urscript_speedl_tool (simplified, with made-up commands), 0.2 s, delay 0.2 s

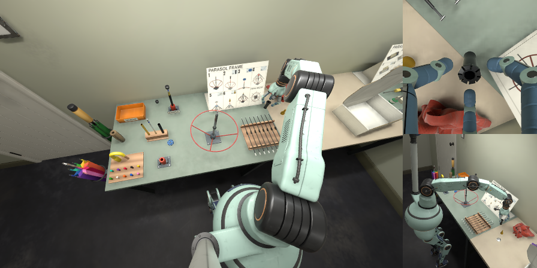R 460 706 616, 0 100 -1, -48 1 87, 51, tips 0 -33 147, 29 17 147, -29 17 146. Base. Camera 774, 0 89 46, 100 0 0

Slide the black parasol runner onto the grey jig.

speedl(in_tool([0.000, 0.000, 0.000, 0.00, 0.00, 0.00]), a=5)
rq_move(173)
set_thumb([0.000, 0.026, 0.000])
set_index([-0.019, -0.010, -0.003])
set_middle([0.021, -0.010, 0.000])
set_base([0.000, 0.000, 0.00])
